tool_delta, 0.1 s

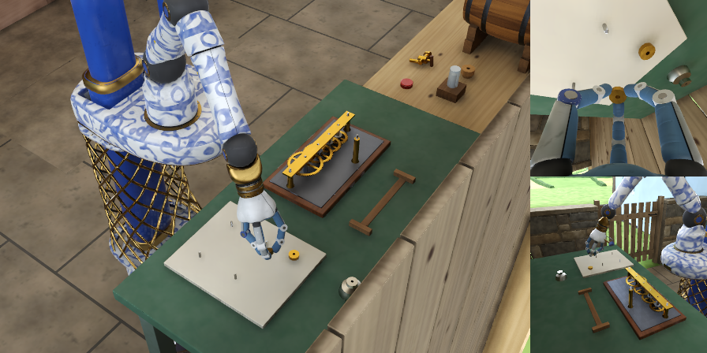R -39 1194 968, 21 90 -37, 81 -37 -45, 20, tips 0 -19 145, 15 9 145, -15 9 145. Base. Camera 2094, -3 70 71, 100 4 0

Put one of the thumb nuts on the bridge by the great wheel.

R546488472482495500485t500510496i488493494m512494494 B500500500
